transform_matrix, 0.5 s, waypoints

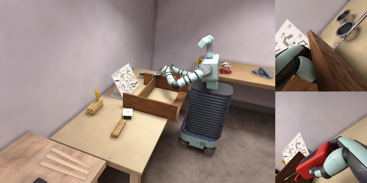R 624 -136 852, 10 99 1, 99 -10 0, 36, tips 13 15 105, 18 64 105, 3 63 105. L 623 117 826, 15 0 -99, -99 0 -15, 12, tips 12 -27 104, 18 -52 105, 3 -52 105. Base. Camera 27 2137 1787, 33 -82 -47, -92 -39 4
right matrix: 0.000 0.995 0.104 0.624 -0.008 -0.104 0.995 -0.136 1.000 -0.001 0.008 0.852; gripper: 0.036; thumb: 0.013 0.015 0.105; index: 0.018 0.064 0.105; middle: 0.003 0.063 0.105
left matrix: 0.001 -0.989 0.150 0.623 -1.000 -0.001 0.001 0.117 -0.001 -0.150 -0.989 0.826; gripper: 0.012; thumb: 0.012 -0.027 0.104; index: 0.018 -0.052 0.105; middle: 0.003 -0.052 0.105
base: 0.000 0.000 0.000

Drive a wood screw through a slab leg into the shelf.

right matrix: -0.001 0.995 0.103 0.623 -0.009 -0.103 0.995 -0.134 1.000 0.000 0.009 0.853; gripper: 0.022; thumb: 0.015 0.044 0.096; index: 0.018 0.054 0.103; middle: 0.004 0.049 0.101
left matrix: 0.001 -0.988 0.152 0.622 -1.000 -0.001 0.001 0.117 -0.001 -0.152 -0.988 0.828; gripper: 0.000; thumb: 0.019 -0.069 0.076; index: 0.016 -0.020 0.086; middle: 0.004 -0.036 0.097
